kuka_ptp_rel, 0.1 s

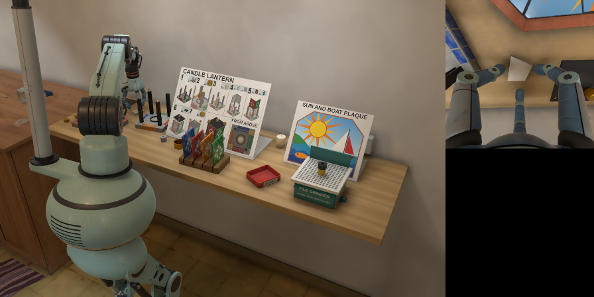R joints -30 63 47 -4 63 -22, 578 343 33, 0 1 -100, 60 80 1, 55, tips 0 -36 147, 31 18 147, -31 18 147. Torso joints 285. Base. Camera -868 -815 848, 78 38 -51, 43 -90 -2

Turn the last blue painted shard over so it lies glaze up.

PTP_REL {A1 -0.02, A2 0.12, A3 -0.07, A4 0.02, A5 -0.04, A6 -3.98}
GRIP(55.7)
